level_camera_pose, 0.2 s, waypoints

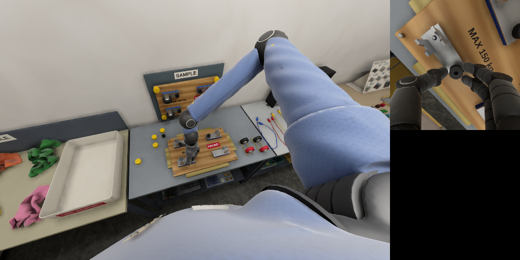R -21 800 381, 0 100 1, 36 -1 93, 28, tips 0 -26 176, 15 25 178, -15 25 178. Camera 867, 0 79 61, 100 0 0
R495700345500600501536499593028t500500500i500500500m500500500

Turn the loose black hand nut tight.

R495700345500600501498499600028
